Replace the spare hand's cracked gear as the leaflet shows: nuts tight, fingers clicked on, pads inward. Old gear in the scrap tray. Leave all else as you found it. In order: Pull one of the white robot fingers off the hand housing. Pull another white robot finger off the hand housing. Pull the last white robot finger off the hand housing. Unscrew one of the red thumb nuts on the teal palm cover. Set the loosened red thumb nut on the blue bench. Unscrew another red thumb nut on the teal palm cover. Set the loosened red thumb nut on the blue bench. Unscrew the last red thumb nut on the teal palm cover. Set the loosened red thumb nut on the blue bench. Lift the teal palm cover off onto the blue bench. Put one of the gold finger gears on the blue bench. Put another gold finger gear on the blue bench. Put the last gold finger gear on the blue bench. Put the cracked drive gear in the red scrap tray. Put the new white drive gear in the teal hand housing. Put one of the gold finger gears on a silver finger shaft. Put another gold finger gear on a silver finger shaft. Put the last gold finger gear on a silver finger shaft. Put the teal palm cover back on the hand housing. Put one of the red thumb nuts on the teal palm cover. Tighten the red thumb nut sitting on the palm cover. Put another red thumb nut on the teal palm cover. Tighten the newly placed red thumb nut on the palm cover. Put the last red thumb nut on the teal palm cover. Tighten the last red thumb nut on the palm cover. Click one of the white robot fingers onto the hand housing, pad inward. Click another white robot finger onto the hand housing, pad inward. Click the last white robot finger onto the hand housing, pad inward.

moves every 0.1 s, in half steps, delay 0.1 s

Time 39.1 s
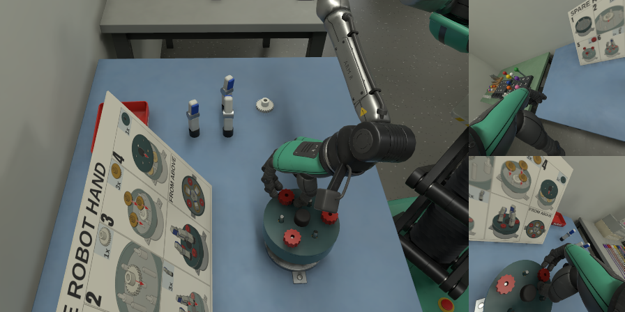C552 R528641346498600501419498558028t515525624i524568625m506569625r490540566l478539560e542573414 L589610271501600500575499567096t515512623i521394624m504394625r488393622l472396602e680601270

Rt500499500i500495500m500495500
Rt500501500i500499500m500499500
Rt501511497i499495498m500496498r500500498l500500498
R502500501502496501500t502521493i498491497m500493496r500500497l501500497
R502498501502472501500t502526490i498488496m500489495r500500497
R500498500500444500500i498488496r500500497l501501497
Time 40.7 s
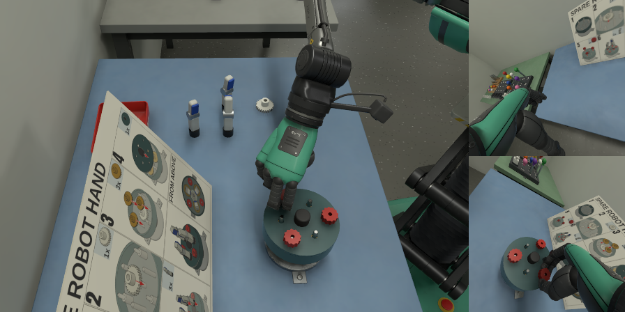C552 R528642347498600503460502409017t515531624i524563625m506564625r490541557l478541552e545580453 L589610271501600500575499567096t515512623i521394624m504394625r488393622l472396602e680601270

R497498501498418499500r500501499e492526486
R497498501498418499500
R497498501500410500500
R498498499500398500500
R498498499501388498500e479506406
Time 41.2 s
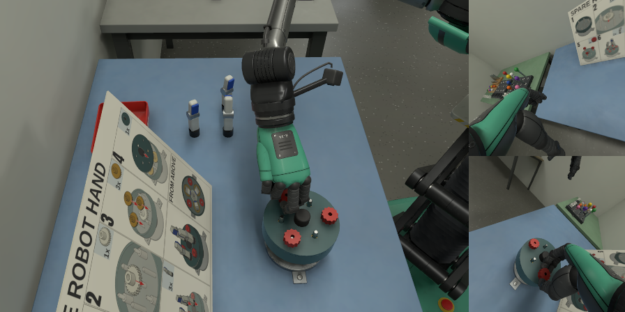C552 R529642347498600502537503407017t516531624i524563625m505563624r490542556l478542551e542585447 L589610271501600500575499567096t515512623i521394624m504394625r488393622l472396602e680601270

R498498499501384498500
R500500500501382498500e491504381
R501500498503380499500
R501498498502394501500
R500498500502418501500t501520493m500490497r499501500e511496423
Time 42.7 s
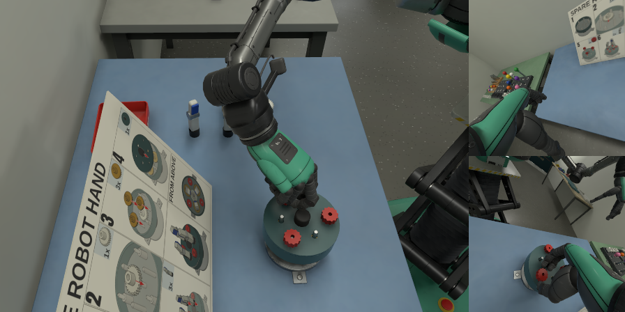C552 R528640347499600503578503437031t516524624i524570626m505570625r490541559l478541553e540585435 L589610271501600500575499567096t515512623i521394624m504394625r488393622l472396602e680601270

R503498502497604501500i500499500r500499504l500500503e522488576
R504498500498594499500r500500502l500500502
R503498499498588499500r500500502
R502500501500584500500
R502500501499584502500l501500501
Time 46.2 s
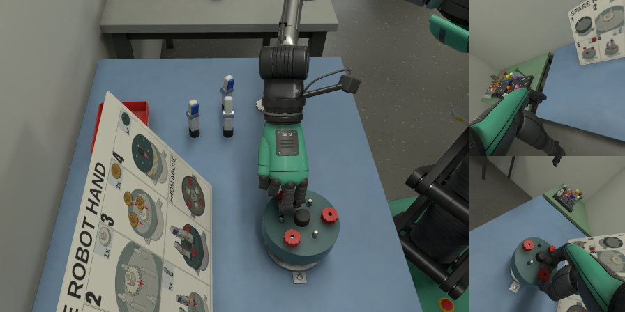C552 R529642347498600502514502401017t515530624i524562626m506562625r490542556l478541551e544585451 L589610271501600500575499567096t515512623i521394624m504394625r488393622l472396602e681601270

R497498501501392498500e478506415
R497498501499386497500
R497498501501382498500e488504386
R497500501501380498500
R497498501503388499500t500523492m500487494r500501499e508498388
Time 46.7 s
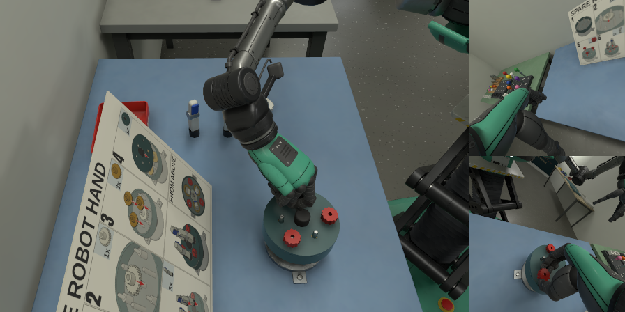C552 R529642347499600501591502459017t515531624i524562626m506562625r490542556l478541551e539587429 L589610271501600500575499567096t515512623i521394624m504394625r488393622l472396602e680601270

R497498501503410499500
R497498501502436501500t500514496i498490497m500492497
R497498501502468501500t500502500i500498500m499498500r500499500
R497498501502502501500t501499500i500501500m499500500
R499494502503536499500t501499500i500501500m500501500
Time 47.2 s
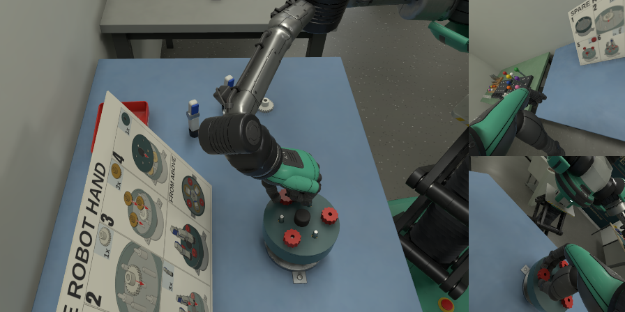C552 R528641347499600501596501528018t515530624i524563626m506563626r490543556l478541551e540587410 L589610271501600500575499566096t515512623i521394624m504394625r488393622l472396602e680601270

R499490502503566499500t500498499i499501499m500501499e492494553
R499488502500594500500t500498499i500502499m500501499e492490588
R501488503500612500500t500495500i499507499m500505499r500499502l500499501e496490609
R501490503500620500500m501505499r500499506l500499503e504494616
R503498502499620497500i499504500r500499505l500498506e513496615
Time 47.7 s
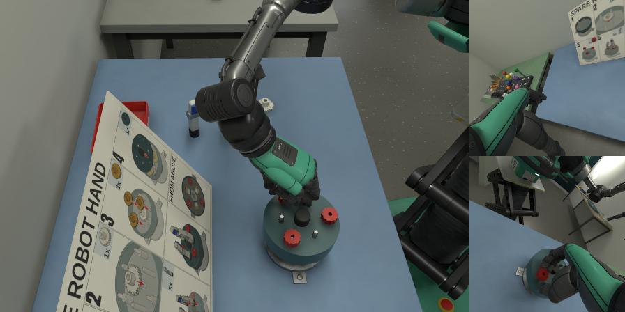C552 R528640347498600502593503464026t515526624i524568626m506567626r490541557l478541551e539586427 L589610271501600500575499566096t515512623i521394624m504394625r488393622l472396602e680601270

R502498501498614499500i500499500m500501500
R502496501498608499500r500500502
R504498500497600498500m500499500r500500502l501500502
R503498499497592498500r500500502e516488547
R503498499498586499500r500500502l501500502
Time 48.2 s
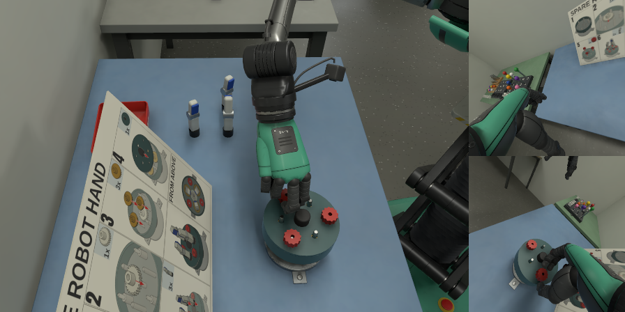C552 R528640347499600503518503402032t515523624i524570625m506571625r490540563l478539557e544585451 L589610271501600500575499567096t515512623i521394624m504394625r488393622l472396602e681601270

R503498499500584500500r500500502
R500498500500584500500r500500502
R500500500502590501500
R500500500502598501500
R501500498502604501500
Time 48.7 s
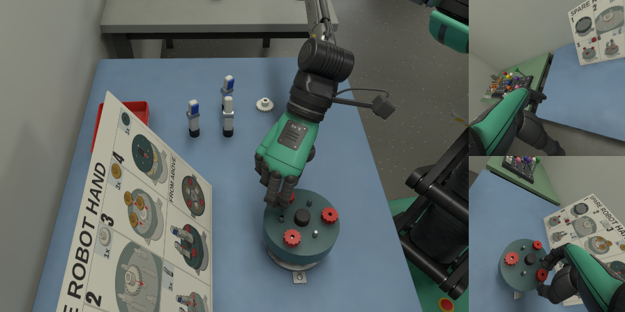C552 R528639347499600502440501420032t515523624i524570625m506570625r490540566l479539559e545581452 L589610271501600500575499567096t515512623i521394624m504394625r488393622l472396602e680601270

R499500497502612501500
R499502497502616501500e486474387
R500506500503618502500
R500508500503614502500t500503500i500496500m500497500e499492388
R503510499504594500500t500504500i500495500m500495500e503504409
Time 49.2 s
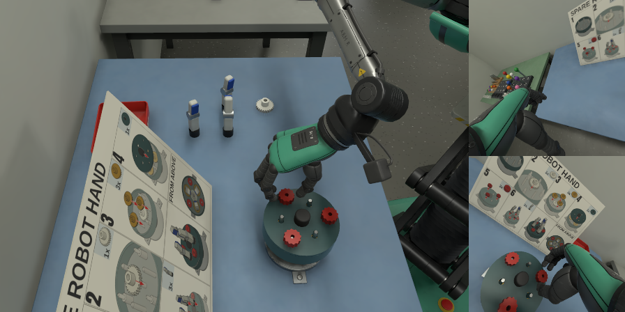C552 R528639347498600499401498510032t515523624i524570625m506570625r490540566l479539559e540576429 L589609271501600500575499567096t515512623i521394624m504394625r488393622l472396602e680601270

R503508499503568499500i500495500e506500434
R502506501503536499500t500503500i500495500m500495500e505496468
Rt500503500i500495500m500495500
Rt500499500i500495500m500495500
Rm499500500
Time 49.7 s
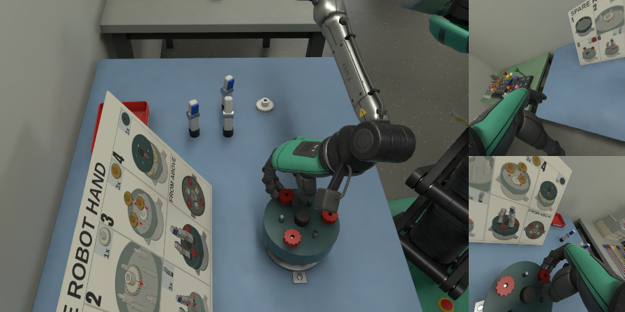C552 R528641346497600501419497558021t515527624i524563626m506563625r490540566l479539559e541576415 L589610271501600500575499567096t515512623i521394624m504394625r488393622l472396602e680601270

Rt500508498i499497498m500497498
Rt501519495i498493497m500493497r500500497l500500498
R503500499500480500500t501519495i498492497m500492497
R503498499500452500500r500500497l501500497
R502498501498422499500i499491497m499491496r500500497e496490565
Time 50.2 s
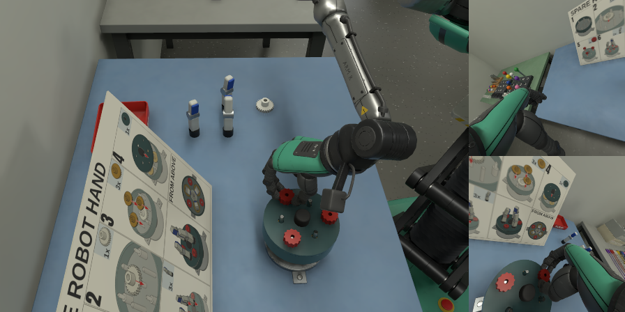C552 R528641346497600501413497549018t515529624i524562625m506562625r490540563l479539557e541576416 L589610271501600500575499567096t515512623i521394624m504394625r488393622l472396602e680601270

R502500501498398499500t501517495i499490497l501501498
R502500501498386499500t501520493i498489496m500490495r500500497l500500498
R502498501500382500500t502523492i498488496m500489495l500500498e507522613
R503498502500384500500i498487496r500501497l500500498
R503498502498390499500l500501498e518524587
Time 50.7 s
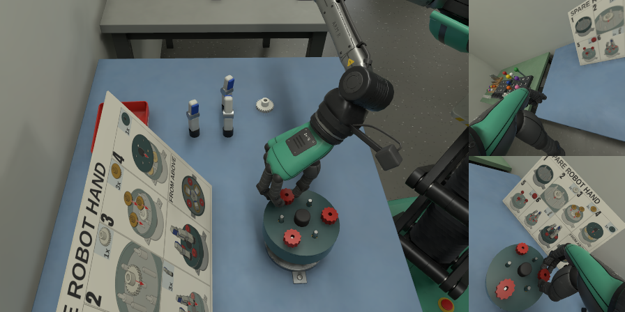C552 R528641346498600501406499466017t516530624i524562625m506562625r490540560l479539554e542578439 L589610271501600500575499566096t515512623i521394624m504394625r488393622l472396602e680601270

R501498503498400499500r500501498l500501498
R501498503497410501500i497487495r500501498
R501498503498416499500
R499498502498418499500r499501499l500501499
R499498502498418499500
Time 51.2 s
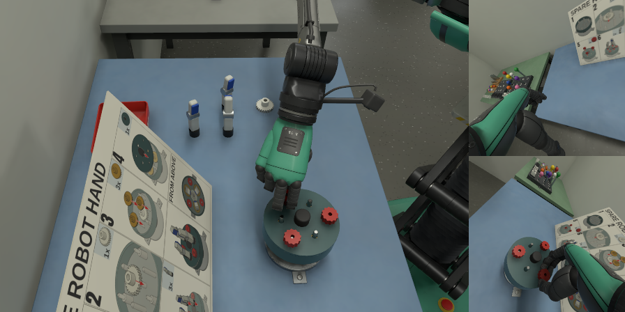C552 R528642347498600503470502405017t515530624i524562625m506562625r490542557l479540552e545583453 L589610271501600500575499567096t515512623i521394624m504394625r488393622l472396602e681601270

R498498503498418499500
R496500502501412498500
R497498501501402498500
R497498501499392497500e478508415
R497498501499386497500
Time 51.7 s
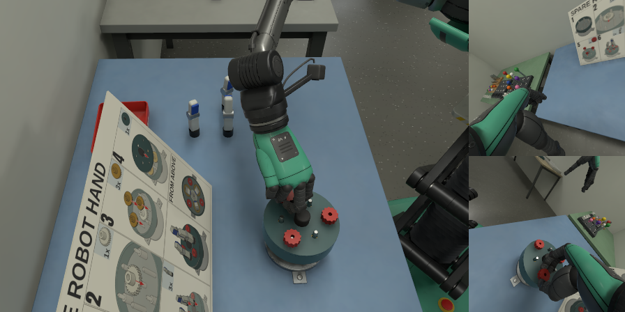C552 R529642347498600502558503419017t516530624i524562625m506562625r490542556l478541551e542586444 L589610271501600500575499567096t515512623i521394624m504394625r488393622l472396602e681601270

R497498501500382500500e488502386
R497498501500380500500
R497498501503390499500
R498498499503410499500e512498412
R498498499502440501500t500512497i498492498m500493498
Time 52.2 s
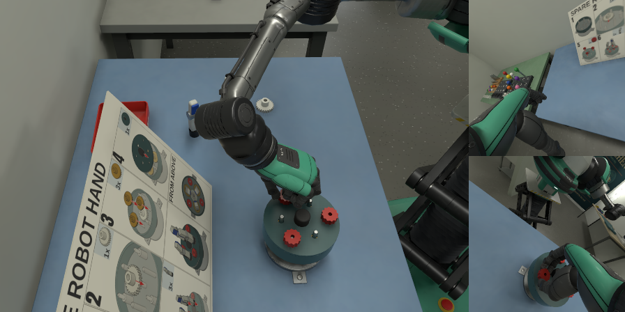C552 R528641347499600502600501510017t516530624i524562625m506562625r490542556l478541551e539588417 L589610271501600500575499567096t515512623i521394624m504394625r488393622l472396602e680601270

R497498501502472501500t500501500i500499500m500499500
R497496501502504501500t500499500i500501500m500501500
R497494501500538500500t500499500i500501500m500501500
R499490502500570500500t500498499i500501499m500501499e489496558
R499488502500596500500t500497500i500502499m500501499e490494587
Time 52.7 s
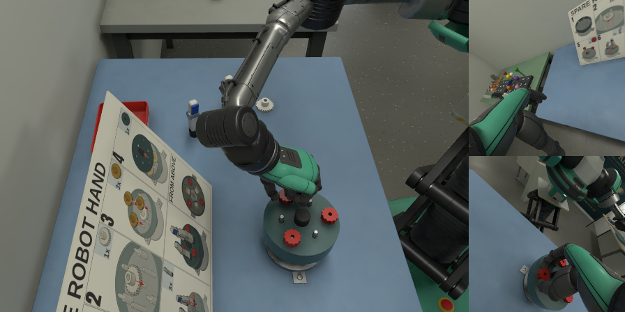C552 R528641347498600502599501510022t516529624i525565626m506566626r490542556l478541551e540587413 L589610271501600500575499567096t515512623i521394624m504394625r488393622l472396602e680601270

R501488503500614500500t500495500i499505499m500504499r500499502l500499502e495492606
R501492503499620497500t499497501i499505500m500505500r500498506l501498505e505492617
R501496503498618499500i499503500m500503500l500499504e514492613
R502498501498614499500t499499500
R503496499497608498500i500499500r500500502l500500502
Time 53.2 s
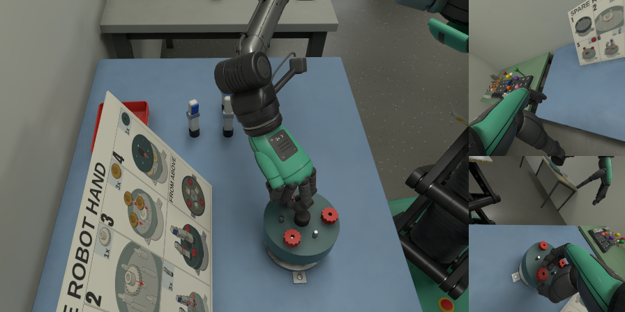C552 R528640347498600503560504420031t515524624i524571625m506570625r490540562l478540555e540585439 L589610271501600500575499567096t515512623i521394624m504394625r488393622l472396602e680601270

R504498500497598498500r500500502
R504498500498590499500
R503498499500586500500r500500502l501500502e510482527
R501498498500586500500r500500502
R500498500499586502500r500500502
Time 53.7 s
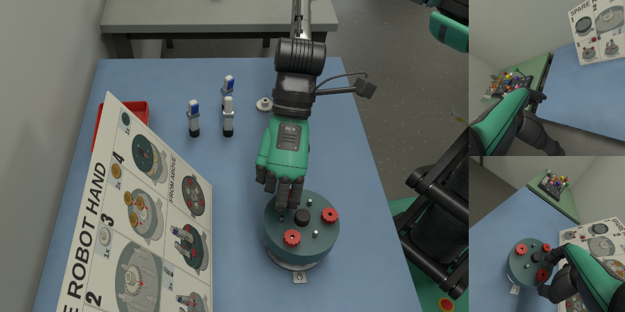C552 R528640347499600503476502403031t515524624i524570625m506570625r490540564l478540558e545583453 L589610271501600500575499567096t515512623i521394624m504394625r488393622l472396602e680601270

R500500500499590502500l500500501
R500498500500596500500
R500498500502604501500
R499500497502612501500
R499502497502618501500e485474384
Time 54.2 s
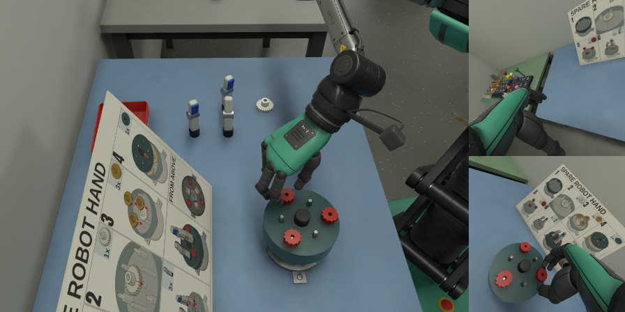C552 R528639347499600500409499459031t515524624i524570625m506570625r490540566l478540559e543579445 L589610271501600500575499567096t515512623i521394624m504394625r488393622l472396602e680601270

R498506499503620499500
R500508500504612500500t500504500i500496500m500496500
R503510499504592500500e505500410
R503508499504566500500t500504500i500496500m500496500e508494435
R502502501502532501500t500499500i500496500m500495500e506494466
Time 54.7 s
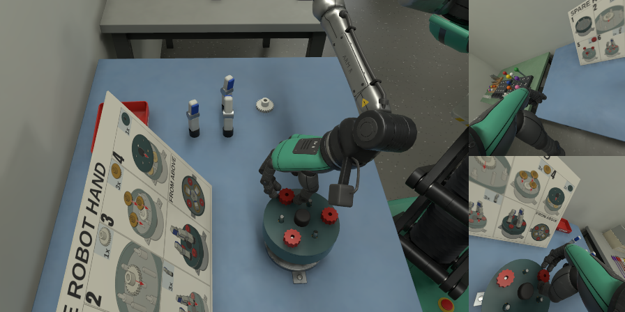C552 R528640346498600500414498551025t515526624i524566625m506567625r490540566l478540559e541576418 L589610271501600500575499567096t515512623i521394624m504394625r488393622l472396602e680601270

Ri500496500
Ri500495500m500495500
R502500501501500498500i500497500m500501500
Rt501508499i499497499m500497499r500500499
Rt502518495i499493497m500493496r500500497l501500498
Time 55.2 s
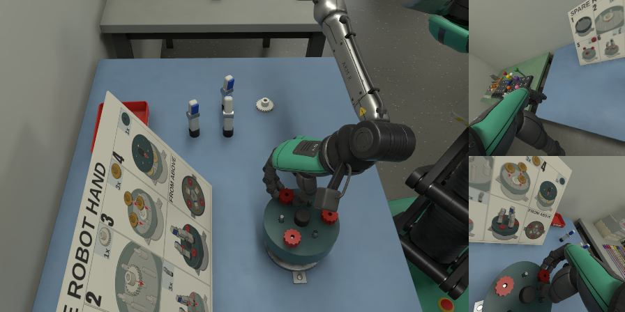C552 R528641347497600501419497558023t515525624i524562626m506564625r490540566l478540559e541575414 L589610271501600500575499567096t515512623i521394624m504394625r488393622l472396602e680601270

R501500498500490500500t501516496m500492497
R500500500500464500500i499492497r500500497l501500497
R502498501500434500500t501514496m500492497r500500497
R502500501498406499500l501500498e496494581
R502500501498390499500t501517495i498491497m499491496r500500497l500500498
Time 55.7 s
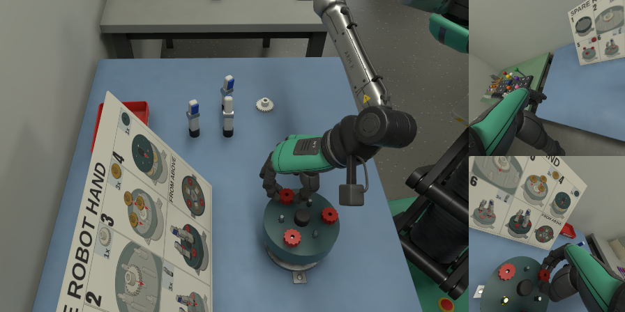C552 R528641346498600501404497527019t515529624i524562625m507563625r490540562l479540556e541575420 L589610271501600500575499566096t515512623i521394624m504394625r488393622l472396602e680601270

R503498502498382499500t501520494i498490497m499490496l500500498
R502500501500382500500t501522492i498489496m499489495r500501497l500500498e512526609
R501500503499388502500t501521493i498488496l500501498
R501498503497396501500r500501498l500501498
R501498503498406499500r500501498
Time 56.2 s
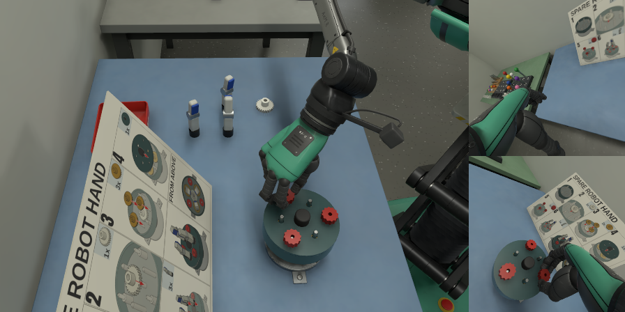C552 R528641346498600502429500429017t516530624i524562625m505563625r490541558l478540553e543579447 L589610271501600500575499567096t515512623i521394624m504394625r488393622l472396602e681600270

R499500502498414499500e507510527
R499498502498418499500m500488495r500501499l500501499
R499498502498418499500
R496498502498418499500
R496498502499416497500r499502499
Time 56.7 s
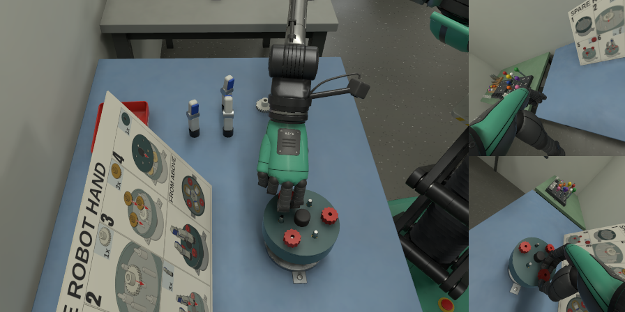C552 R529642347498600503502503400017t516530624i524562625m505562625r490542556l478542551e545583453 L589610271501600500575499567096t515512623i521394624m504394625r488393622l472396602e681601270

R497500501501406498500
R497500501500396500500
R496498500499388497500e479508402
R496498500501382498500
R497498498500380500500e494502380
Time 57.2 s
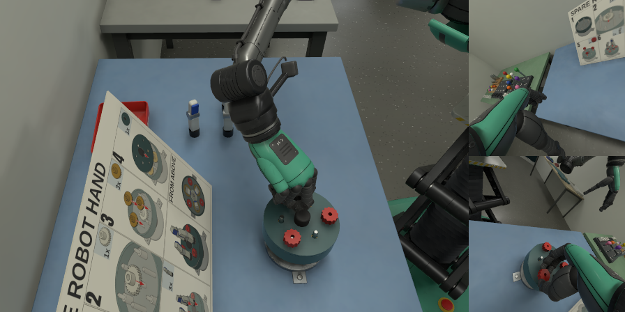C552 R529642347499600502583502444017t516530624i525562625m505563625r489543556l478542551e540586436 L589610271501600500575499567096t515512623i521394624m504394625r488393622l472396602e681601270

R498498499501384498500
R498498499503404499500t499520493
R498498499503426499500t499515495i498490497m500491496e513496431
R498498499502458501500t500505499i499497499m500497499
R498498499502492501500t501500500i500501500m500501500
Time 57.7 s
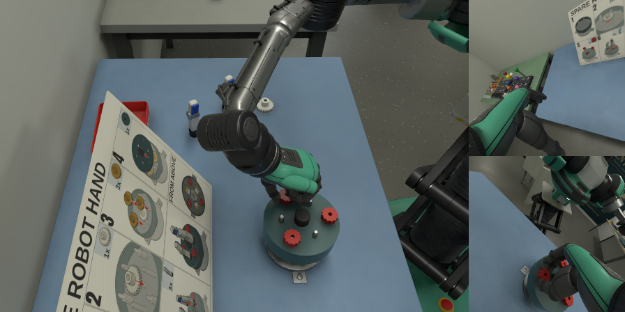C552 R528641347499600502596500527018t516530624i525562625m505563625r489543556l478542551e540587411 L589610271501600500575499566096t515512623i521394624m504394625r488393622l472396602e680601270

R498494499500526500500t500499500i500501500m500501500
R499492502500556500500t500498500i500501500m500501500
R499488502500586500500t500497500i500501500m500501500e491492578
R501488503500608500500t500496500i500505500m500504500r500499501l500499501e492492600
R501490503500618500500i499505499m501505499l500500503e500496614
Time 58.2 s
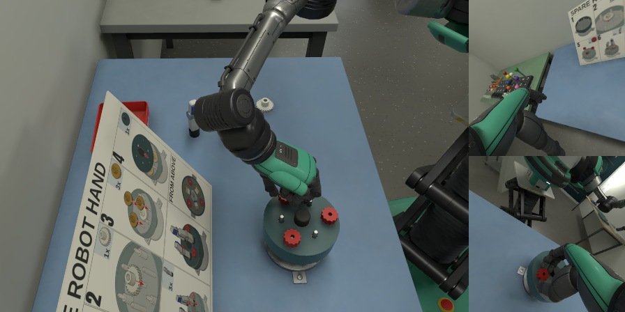C552 R528640347498600502598502480024t516527624i525567626m505566625r489543556l478542551e539586419 L589610271501600500575499567096t515512623i521394624m504394625r488393622l472396602e680601270

R501496503498618499500t499498501m501504500r500498506l501498505e511496618
R502498501498614499500i499501500m501501500r500499504l501499503
R503498502498610499500t499499500r500499507l501498505
R504498500498602499500l501499504e521490571
R503498499497592501500r500499504l501499503
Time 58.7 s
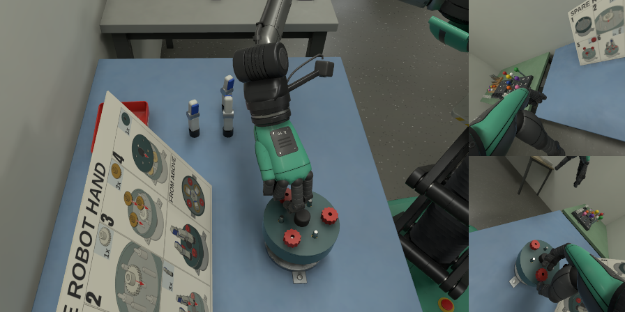C552 R528639347499600503531504405031t515524624i524570625m506570625r490541563l478539557e542585446 L589610271501600500575499567096t515512623i521394624m504394625r488393622l472396602e681601270

R503500499497586501500r500500502
R502500501497584501500r500500501
R502498501500584500500
R500498500502588501500
R500500500502594501500
